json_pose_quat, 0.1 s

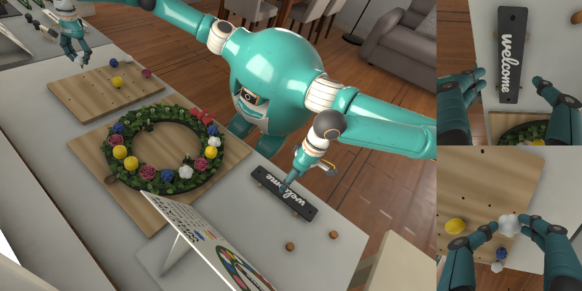R 543 -551 871, 1 1 -100, 35 -94 -1, 35, tips 0 -27 145, 12 23 146, -12 27 146. L 339 319 844, -1 0 -100, 100 2 -1, 80, tips 0 49 146, 12 -48 147, -12 -48 147. Base. Camera 855 368 1413, -57 -37 -74, -68 71 16
{"right": {"position": [0.543, -0.551, 0.871], "rotation": [0.004, -0.984, -0.179, -0.007], "gripper": 0.035, "thumb": [0.000, -0.027, 0.145], "index": [0.012, 0.023, 0.146], "middle": [-0.012, 0.027, 0.146]}, "left": {"position": [0.339, 0.319, 0.844], "rotation": [0.005, -0.702, -0.712, 0.002], "gripper": 0.080, "thumb": [0.000, 0.049, 0.146], "index": [0.012, -0.048, 0.147], "middle": [-0.012, -0.048, 0.147]}, "base": [0.000, 0.000, 0.000]}

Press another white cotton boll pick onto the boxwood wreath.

{"right": {"position": [0.545, -0.512, 0.904], "rotation": [0.007, -0.983, -0.183, -0.004], "gripper": 0.020, "thumb": [0.000, -0.021, 0.144], "index": [0.012, 0.019, 0.145], "middle": [-0.012, 0.021, 0.145]}}
